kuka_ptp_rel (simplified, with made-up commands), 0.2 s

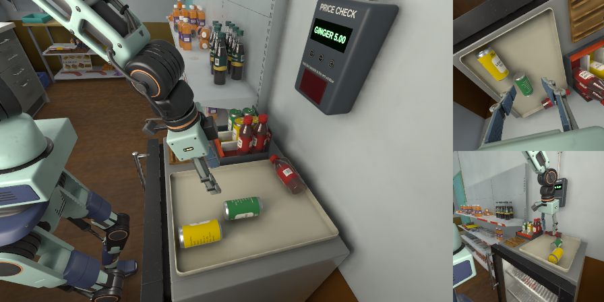R joints 47 19 25 117 9 30 -21, 498 -161 157, 34 8 -94, 17 98 14, 67. Torso joints 415. Base. Camera 421 -515 536, 22 74 -64, 97 -25 5

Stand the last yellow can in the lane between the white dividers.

PTP_REL {A1 11.60, A2 2.57, A3 4.42, A4 2.93, A5 4.65, A6 -4.41, A7 -17.16}
